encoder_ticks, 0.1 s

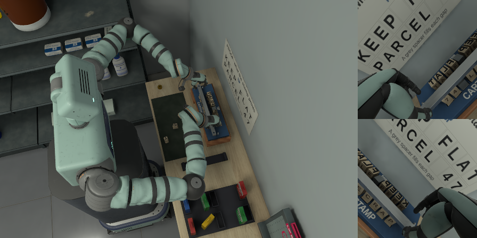R joints 73 24 -73 94 61 -100 117, 517 23 116, 7 0 -100, 100 0 7, 18, tips 13 18 105, 13 61 106, 5 36 62. L joints 61 69 -71 113 56 -69 93, 519 245 117, 7 1 -100, -100 1 -7, 19, tips 13 -17 104, 13 -61 106, 5 -36 62. Torso joints 281. Base. Camera 280 -512 1321, 7 45 -89, 97 -24 -4
2879,2324,1215,3117,2738,909,3380,18,13,18,105,13,61,106,5,36,62,2740,2834,1246,3335,2680,1265,3104,19,13,-17,104,13,-61,106,5,-36,62,281,0,0,2048

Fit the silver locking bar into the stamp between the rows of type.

2879,2325,1215,3117,2738,908,3379,18,13,18,105,13,60,106,5,36,63,2740,2832,1246,3331,2679,1267,3102,19,13,-17,104,13,-61,106,5,-37,62,281,0,0,2048
